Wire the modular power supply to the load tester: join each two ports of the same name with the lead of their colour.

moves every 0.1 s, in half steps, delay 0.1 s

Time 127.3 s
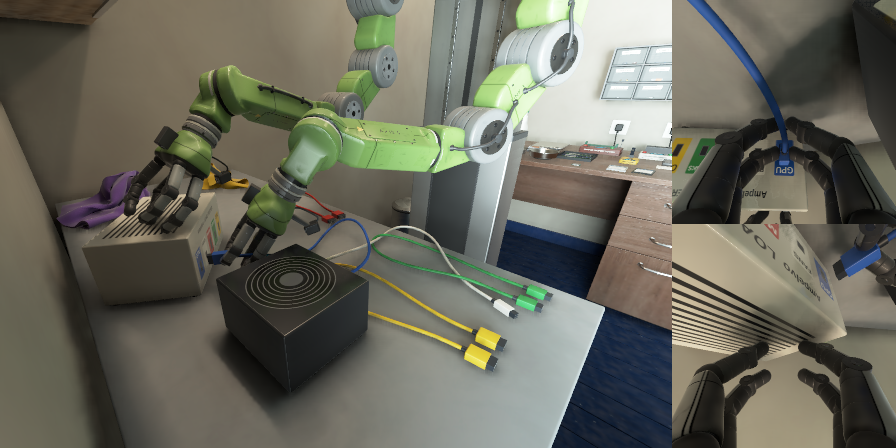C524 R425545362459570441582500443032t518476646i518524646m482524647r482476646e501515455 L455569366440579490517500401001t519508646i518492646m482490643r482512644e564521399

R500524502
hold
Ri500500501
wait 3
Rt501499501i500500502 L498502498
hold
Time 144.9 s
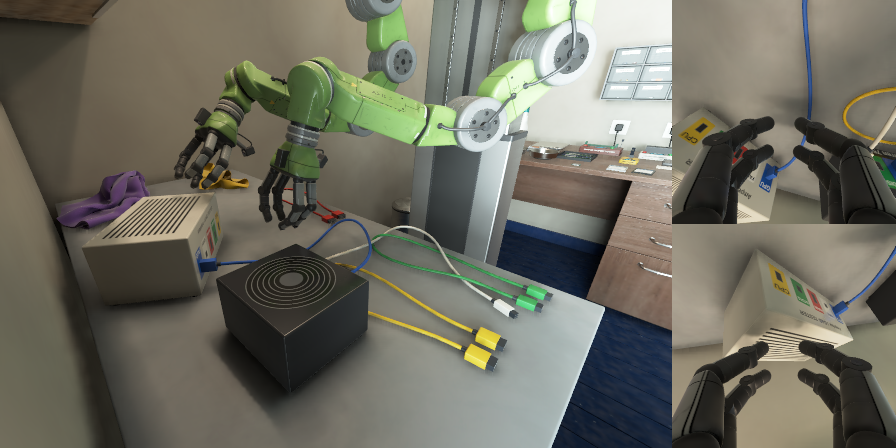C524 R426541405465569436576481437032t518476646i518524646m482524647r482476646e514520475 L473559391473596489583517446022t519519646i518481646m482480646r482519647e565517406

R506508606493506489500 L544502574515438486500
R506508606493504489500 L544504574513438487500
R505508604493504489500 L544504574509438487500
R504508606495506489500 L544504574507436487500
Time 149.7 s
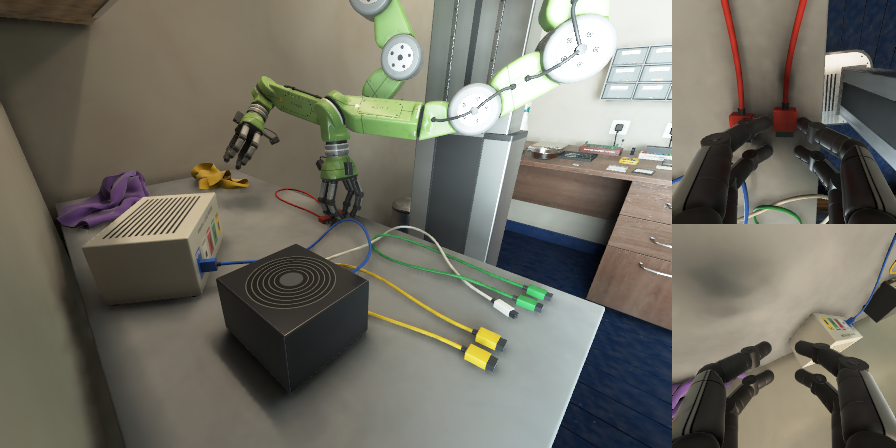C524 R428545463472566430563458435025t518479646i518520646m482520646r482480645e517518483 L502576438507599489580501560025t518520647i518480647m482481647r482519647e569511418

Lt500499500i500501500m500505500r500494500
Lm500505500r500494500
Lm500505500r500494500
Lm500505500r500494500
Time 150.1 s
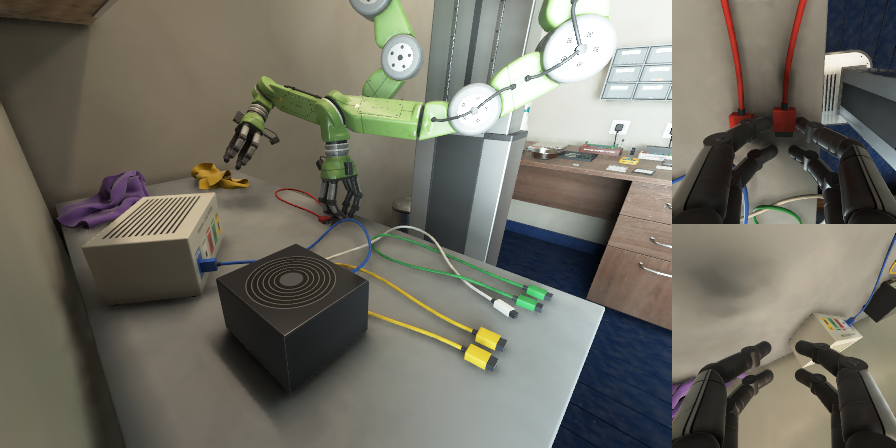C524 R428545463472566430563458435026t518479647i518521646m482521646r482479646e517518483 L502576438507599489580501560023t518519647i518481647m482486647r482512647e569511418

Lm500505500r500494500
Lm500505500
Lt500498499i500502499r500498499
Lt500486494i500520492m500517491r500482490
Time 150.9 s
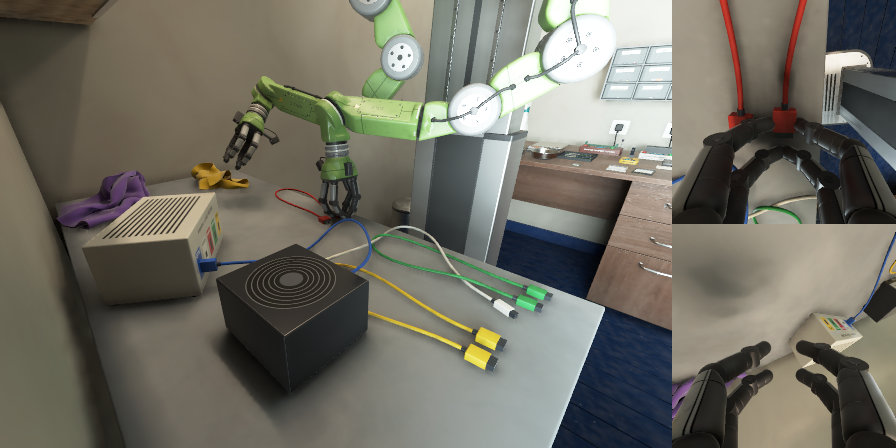C524 R428545463473566430563457435027t518478647i518521646m482521647r482479646e517518483 L502576438508599489580501560018t518517646i518483646m482495645r482504645e569511418

R521468457497488492500 L494462485501510508500t500468482i500545471
R528460443497484490500 L483454470504518514500
R533464430495480487500 L468462447504524520500
R536474422494476483500 L454472429503530524500
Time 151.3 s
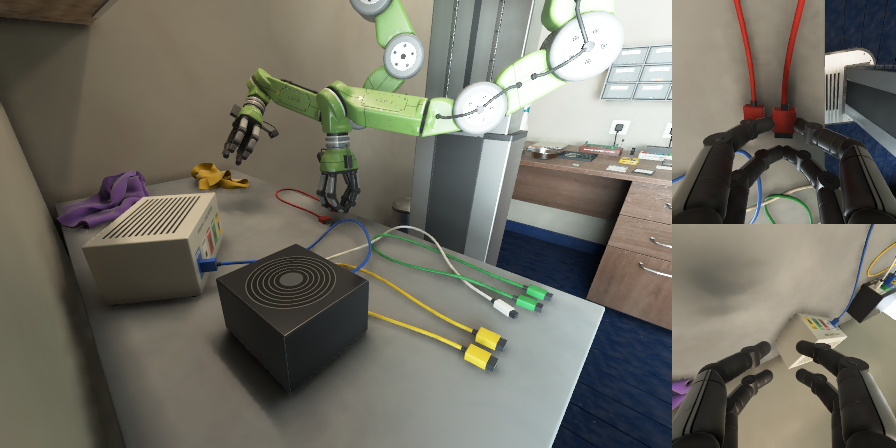C524 R431539455482566427565453440027t518478647i518521646m482521647r482479646e516515482 L500570434502599490584504555018t518517645i518483646m482495645r482504645e572511416

R537484413494474483500 L449480419501534526500
R538490409492474483500 L447480419501536528500
R542496409492474481500 L447480417499536530500
R542502409492474481500 L447480417497534530500
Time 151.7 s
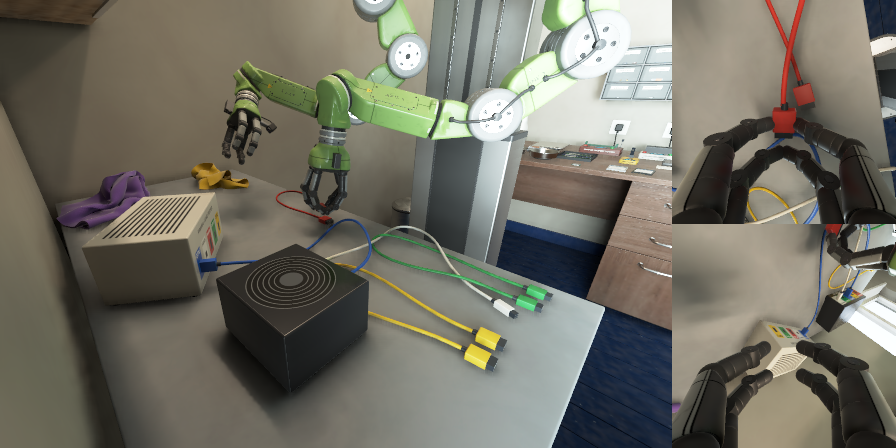C524 R440535437503564423567442454027t518478647i518521646m482521647r482479646e513512481 L489565418482598494592519534018t518516645i518483646m482495645r482504645e576514412

R541510411492476483500 L447482417493532531500
R539520413492478483500 L447482419493532531500
R537532419492480485500 L449482419491532531500
R534544428493482487500 L449480421489532531500
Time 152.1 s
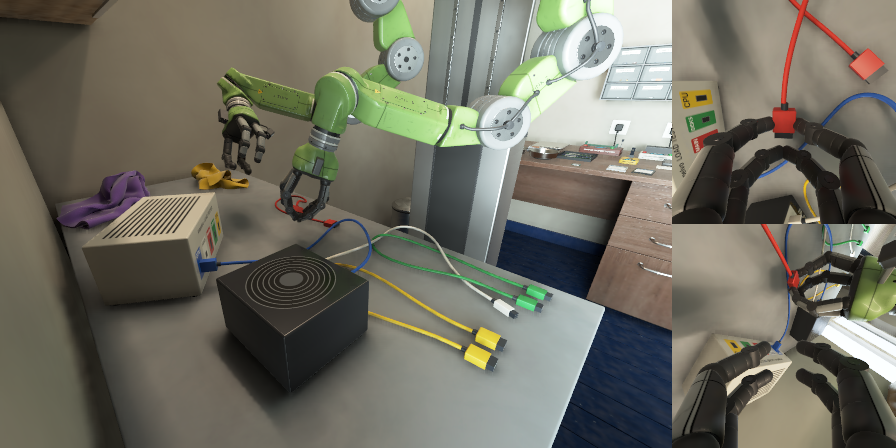C524 R449537418525558423565431469027t518478647i518521646m482521647r482479646e508512478 L476561401461592499591539510018t518517645i518483646m482495645r482504645e577517408

R529552438495486490500 L454482429489528529500
R526552447495488492500 L459484436491524527500
R523544457495492494500 L466488447492518523500
R520532466498496496500 L473490459492514519500
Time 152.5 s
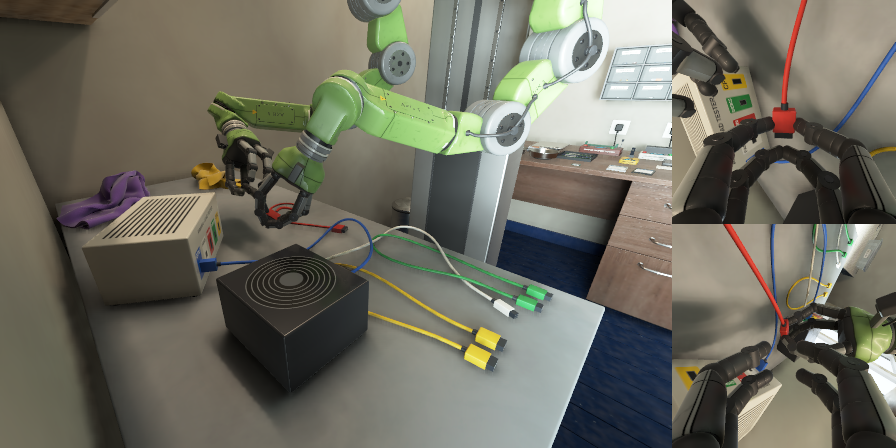C524 R455548404539553425562425480027t518478647i518521646m482521647r482479646e504515474 L466557385443582503581557488018t518516645i518483646m482495645r482504645e575519404

R515522474 L481492472493510513500
R512514481500500500500 L490494479495506509500
L495496490
R504502498
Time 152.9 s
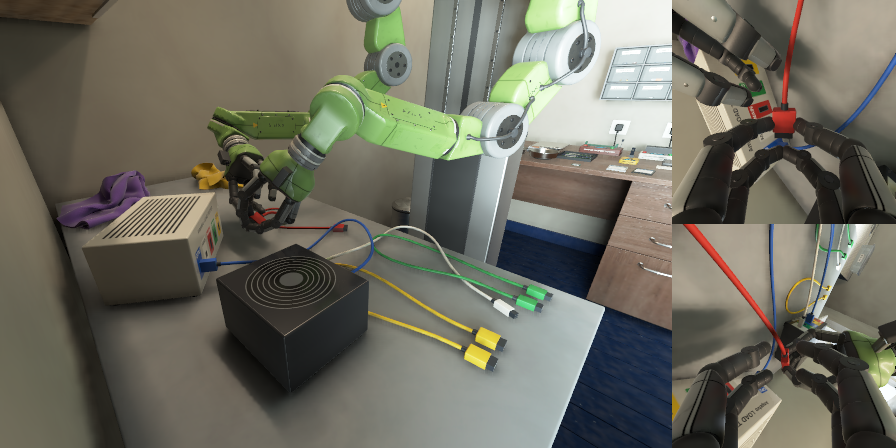C524 R459553397542551425561423482027t518478647i518521646m482521647r482479646e504516473 L461555378435576504574564479018t518516645i518483646m482495645r482504645e573519402

L502498502500500502500
hold
L502498500
hold
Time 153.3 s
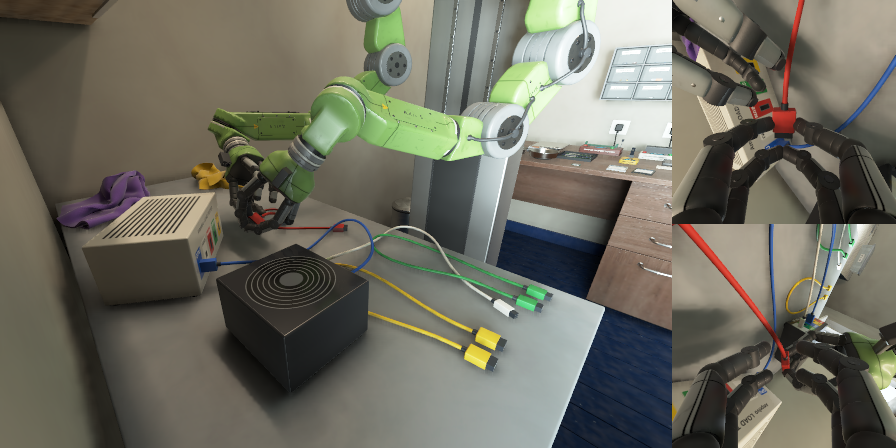C524 R459554397542551425561423482027t518478647i518521646m482521647r482479646e504517473 L460555378434575504573565478018t518517645i518483646m482495645r482504645e573520402

hold
hold
hold
hold
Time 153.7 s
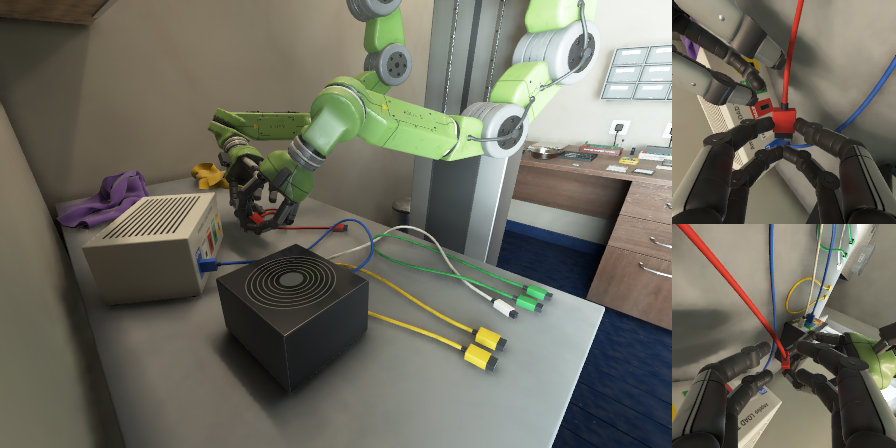C524 R459554397542551425561423482027t518478647i518521646m482521647r482479646e504517473 L460555378434575504573565479018t518517645i518483646m482495645r482504645e573520402

hold
hold
hold
hold
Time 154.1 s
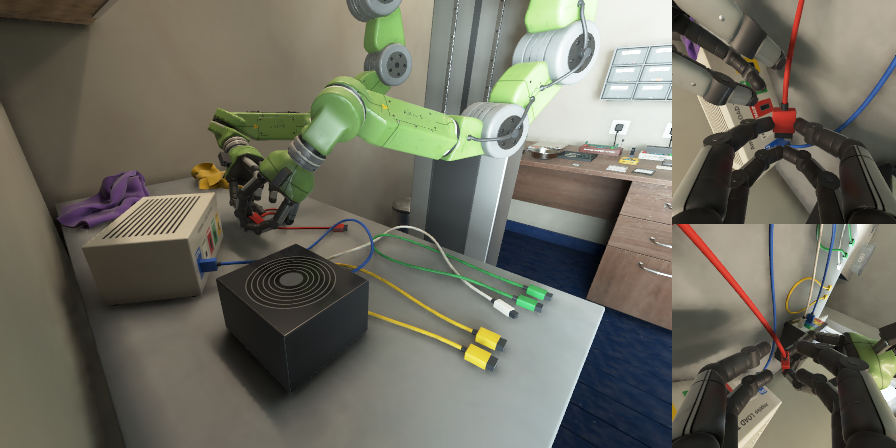C524 R459553397542551425561423482027t518478647i518521646m482521647r482479646e504517473 L460555378434575504573565479018t518517645i518483646m482495645r482504645e573520402

hold
hold
hold
hold
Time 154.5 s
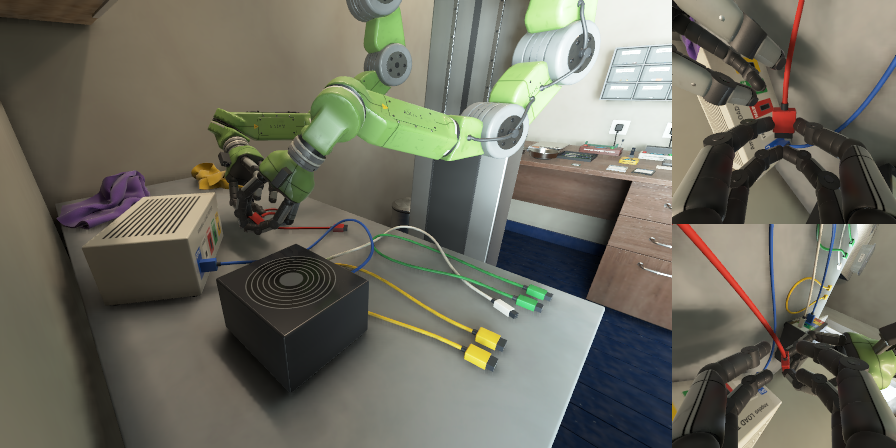C524 R459553397542551425561423482027t518478647i518521646m482521647r482479646e504517473 L460555378434575504573565479018t518517645i518483646m482495645r482504645e573520402

hold
hold
R507504489496496500500
R512512477492494501500
R517518468
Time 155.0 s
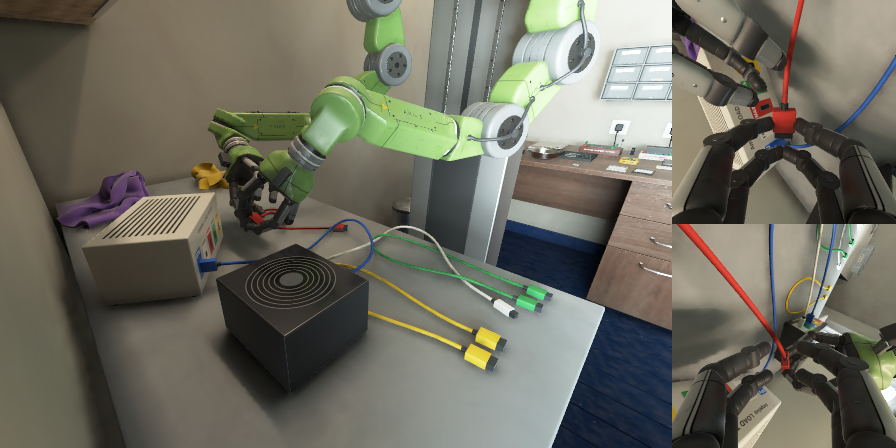C524 R459554396543550425562423483027t518478647i518521646m482521647r482479646e504517473 L460555378434575504573565479018t518517645i518483646m482495645r482504645e573520402

R519518468496498500500
R515512474
R512510485
hold
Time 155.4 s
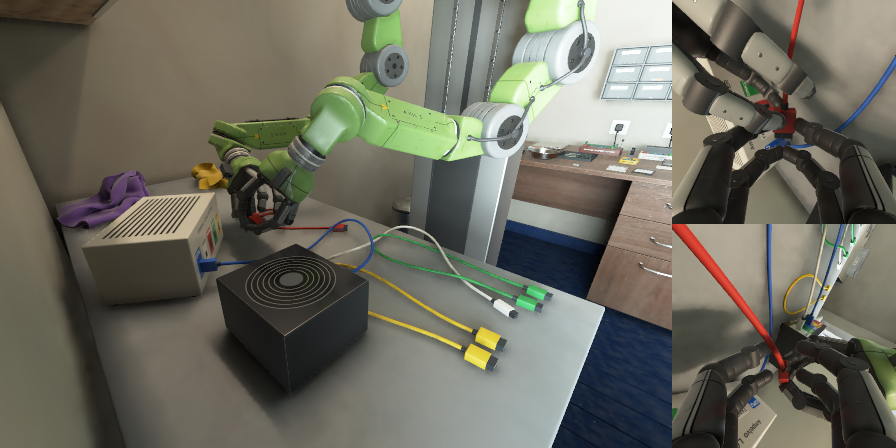C524 R462557390544548424562422488027t518478647i518521646m482521647r482479646e503518471 L460555378435575504573565479018t518517645i518483646m482495645r482504645e573520402

R504500500
hold
hold
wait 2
Rt500514500i500491501m500487498r500513499
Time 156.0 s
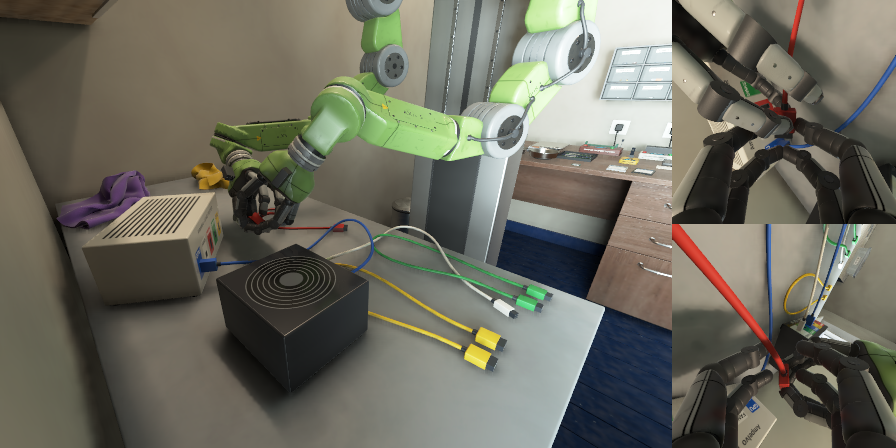C524 R463558389544548424562423487027t518478647i518521646m482521647r482479646e504518471 L460555378435575504573565479018t518517645i518483646m482495645r482504645e573520402

Rm500482494r500518494
Ri500490500m500482493r500518493
Ri500492499m500483492r500517492
Rm500483492r500517492
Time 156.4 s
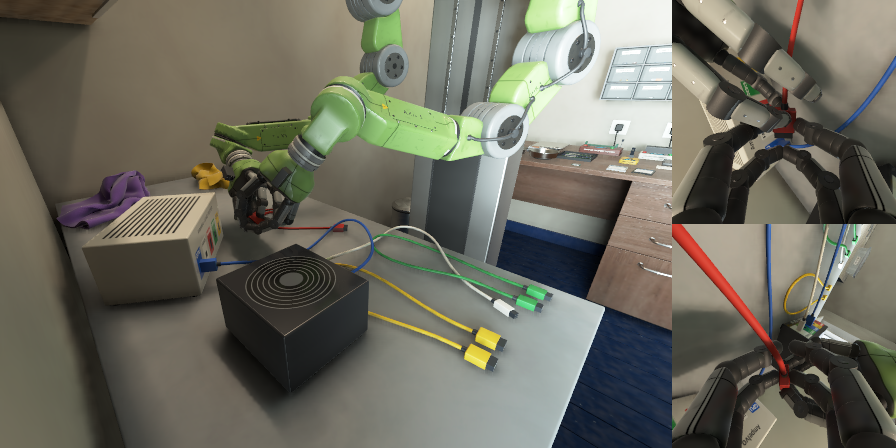C524 R463558389544548424562423487004t518492647i518512647m482511644r482488644e504518471 L460555378434575504573565479018t518516645i518483646m482495645r482504645e573520402

hold
hold
Rm500484492
hold
hold
Lt500469483i499545470
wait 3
Lt500483493i500526488m500523487r500477486
Lt500499500i500501500m500501500r500499500
Lt500501500i500499500m500499500r500501500
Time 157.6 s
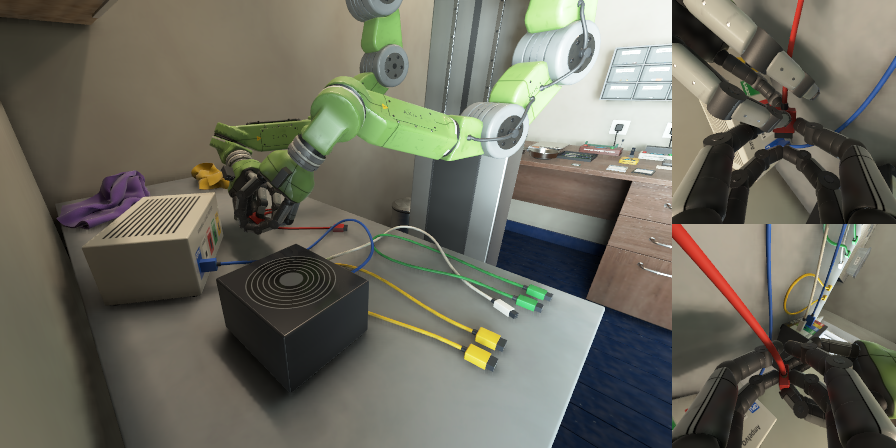C524 R463558389544548424562423487000t518492647i518508647m482511644r482488644e504518471 L460555378434575504573565479019t518517645i518482646m482495645r482504645e573520402

Lt500501500i500499500m500499500r500501500
R502496502 Lt500502499i500499499m500499499r500501499
Lt500502499m500498499r500502499
Lt500509500i500492500m500488500r500512500
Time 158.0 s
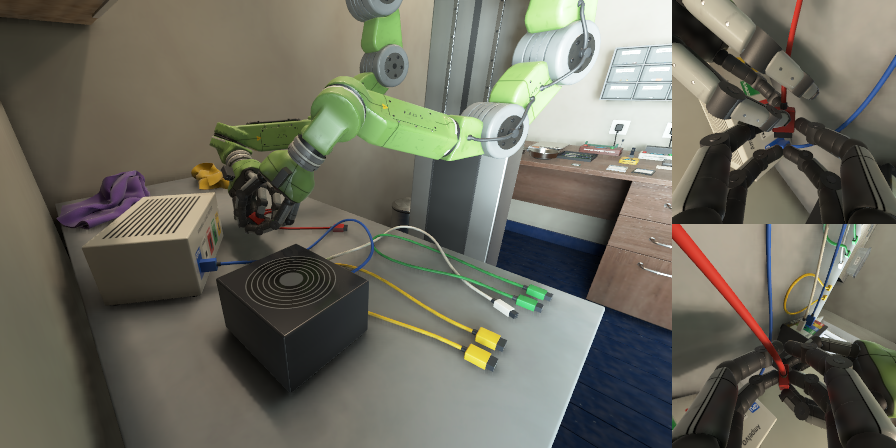C524 R463558389544548424562423487000t518492647i518508647m482511644r482488644e504518471 L460555378434575504573565479024t518519646i518479646m482492646r482507646e573520402

Lt500509501i500490501m500483501r500518501
Lt500505501i500492501r500516501
Lt500500501i500498501
L508492501i500503500
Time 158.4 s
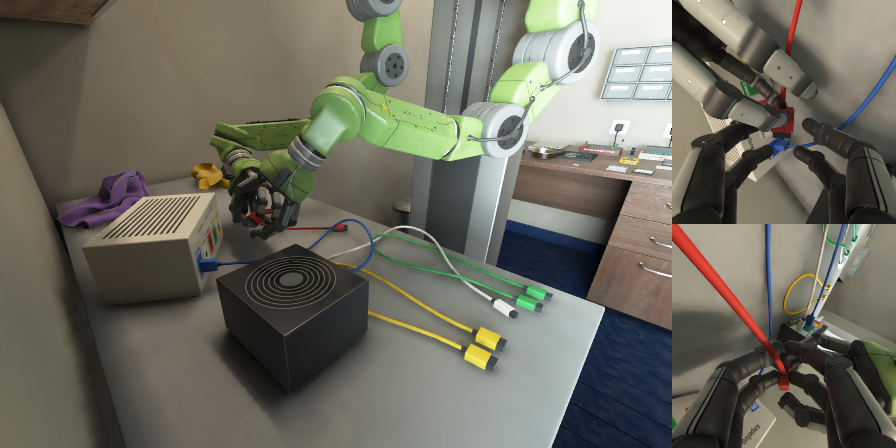C524 R463558389544548424562423487000t518492647i518508647m482511644r482488644e504518471 L460555378435575504573565479041t518527646i518471647m482478646r482522646e573520402

L518482500502500500500i500504500
Re498498500 L522466498510496499500m500499500r500501500e506502499
L519452494520488500500
L499454490532480499500
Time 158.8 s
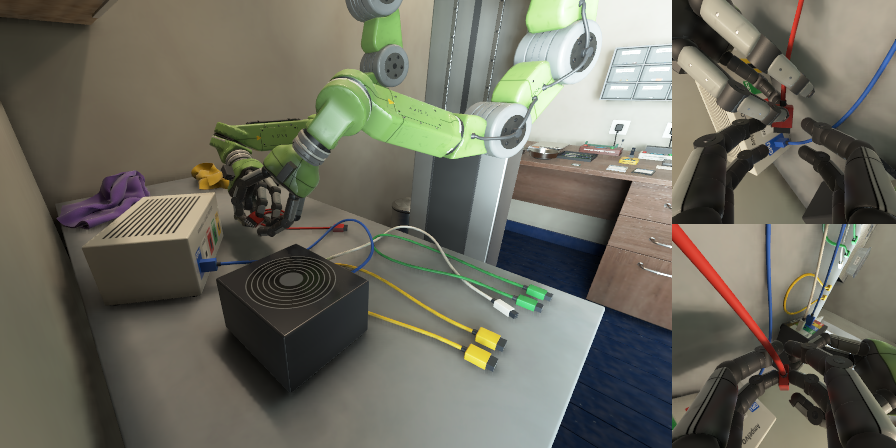C524 R463558389544548424562423488000t518492647i518508647m482511644r482488644e504518471 L463551378435575506573565481037t518526647i518473647m482475646r482525646e574520402

L465468490546474497500
R500500500504502504500 L436480489554470496500
R498500500509508505500 L426484488556468494500
R500502498515514508500 L426484488557468492500
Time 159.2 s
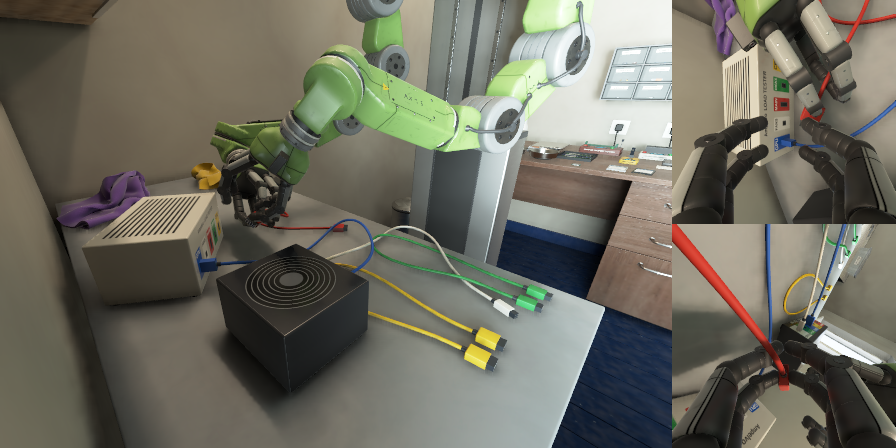C524 R463558389543549424563423486000t518492647i518508647m482511644r482488644e504518471 L457544376434573517575564515037t518526647i518474647m482474647r482526646e566516397

R502502498522522514500 L428484488557470490500
R502500498526528517500 L430484488557470488500
R500502498530534519500 L430486489555472486500
R498504496530536521500 L432486489553474484500
